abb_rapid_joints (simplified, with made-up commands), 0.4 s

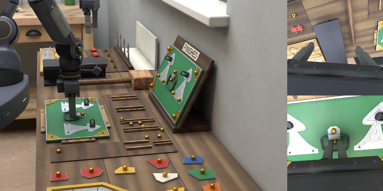R joints -35 51 0 111 -31 34 44, 358 21 22, 0 0 -100, 32 -95 0, 12. L joints 17 2 -15 100 -18 68 -27, 330 451 228, 0 0 -100, 0 -100 0, 110. Torso joints 504. Base. Camera 775 -1411 590, -12 94 -32, 99 13 1
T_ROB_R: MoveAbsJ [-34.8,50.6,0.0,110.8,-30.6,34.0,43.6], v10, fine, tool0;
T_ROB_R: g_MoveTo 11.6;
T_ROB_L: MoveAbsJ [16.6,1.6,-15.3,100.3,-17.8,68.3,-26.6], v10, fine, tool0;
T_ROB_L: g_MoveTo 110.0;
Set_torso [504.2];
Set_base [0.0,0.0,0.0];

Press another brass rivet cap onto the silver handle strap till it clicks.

T_ROB_R: MoveAbsJ [-34.6,50.6,0.2,110.9,-30.6,34.1,43.3], v10, fine, tool0;
T_ROB_R: g_MoveTo 26.6;
Set_base [-0.1,-0.1,0.0];
